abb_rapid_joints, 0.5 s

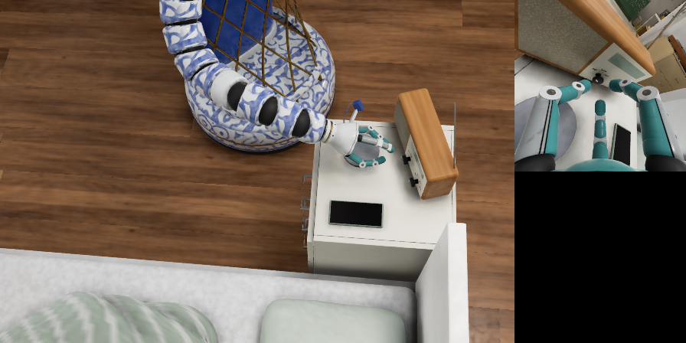R joints 2 -1 16 27 74 -17 31, 717 -99 78, 68 61 -41, 72 -65 23, 32, tips 0 -24 146, 21 12 147, -21 12 146. Torso joints 486. Camera 1170 -715 1585, -37 20 -91, 62 78 -9
MoveAbsJ [1.8,-0.9,16.0,27.2,74.0,-16.5,30.7], vmax, fine, tool0;
g_MoveTo 32.3;
Set_thumb [0.0,-24.1,146.5];
Set_index [20.9,11.8,146.6];
Set_middle [-20.9,12.1,146.5];
Set_torso [486.1];

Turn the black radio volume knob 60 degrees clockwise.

MoveAbsJ [-0.7,-0.4,15.0,26.1,73.2,-16.1,28.4], vmax, fine, tool0;
Set_thumb [0.0,-24.6,146.2];
Set_index [21.2,12.0,146.8];
Set_middle [-21.2,11.8,146.8];
